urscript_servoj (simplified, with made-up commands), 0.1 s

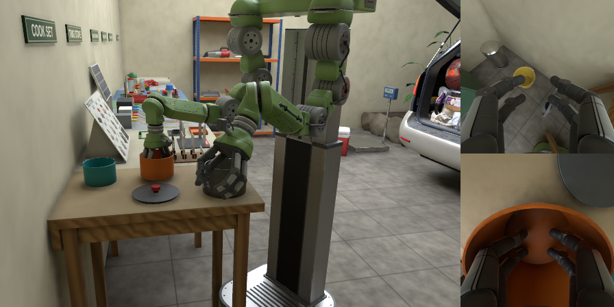R joints 13 -22 59 66 134 128 111, 443 -282 33, 0 0 -100, 99 17 0, 34, tips 18 -23 147, 18 28 147, -18 25 147, -18 -24 148. L joints 12 -24 71 69 154 88 -116, 609 309 199, 66 14 -74, 20 -98 0, 40, tips 18 28 146, 18 -28 146, -18 -28 146, -18 28 146. Torso joints 798. Base. Camera 1056 909 516, -61 -73 -30, -77 63 2
right: servoj([0.2308, -0.3912, 1.0257, 1.1539, 2.3452, 2.2357, 1.9443])
right: rq_move(185)
right: set_thumb([0.018, -0.023, 0.147])
right: set_index([0.018, 0.028, 0.147])
right: set_middle([-0.018, 0.025, 0.147])
right: set_ring([-0.018, -0.024, 0.148])
left: servoj([0.2109, -0.4155, 1.2458, 1.1998, 2.6953, 1.5405, -2.0264])
left: rq_move(175)
left: set_thumb([0.018, 0.028, 0.146])
left: set_index([0.018, -0.028, 0.146])
left: set_middle([-0.018, -0.028, 0.146])
left: set_ring([-0.018, 0.028, 0.146])
set_torso([0.798])
set_base([0.000, 0.000, 0.0000])

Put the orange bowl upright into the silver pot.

right: servoj([0.2195, -0.4390, 1.1361, 1.1662, 2.2604, 2.3637, 1.8706])
right: rq_move(165)
right: set_thumb([0.018, -0.025, 0.148])
right: set_index([0.018, 0.035, 0.147])
right: set_middle([-0.018, 0.032, 0.146])
right: set_ring([-0.018, -0.032, 0.147])
left: servoj([0.2115, -0.4167, 1.2462, 1.2010, 2.6959, 1.5404, -2.0269])
set_base([0.000, 0.000, -0.0003])
